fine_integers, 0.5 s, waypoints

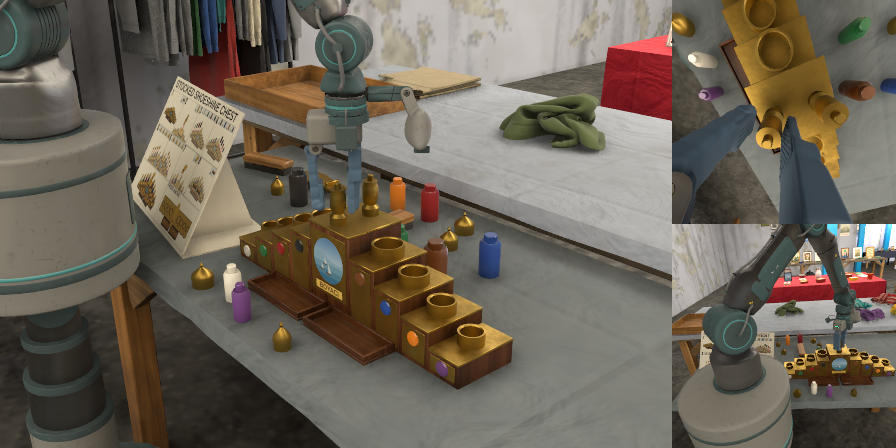R 447 -348 906, -1 -1 -100, 90 -45 -1, 36. Base. Camera -52 -1373 1340, 39 84 -38, 90 -43 -3
44736,-34759,90552,26707,16531,-183,3563,0,0,0

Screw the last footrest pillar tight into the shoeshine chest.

44501,-33011,90586,12804,28656,-52,3563,-4,-1,0
